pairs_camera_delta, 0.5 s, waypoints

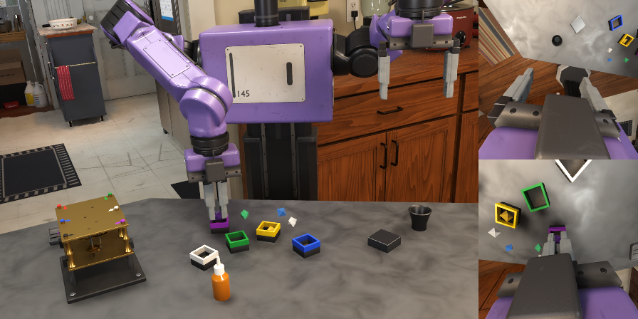R -42 96 928, 8 93 35, -98 13 -14, 12. L 302 -119 842, 8 93 36, -98 0 20, 94. Camera 459, -8 -93 -36

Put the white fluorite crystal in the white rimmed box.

R: position x=+0 y=-2 z=+0 rotation rx=-0.1 ry=+0.0 rz=+0.0 grip=+13 | L: position x=+0 y=+0 z=+0
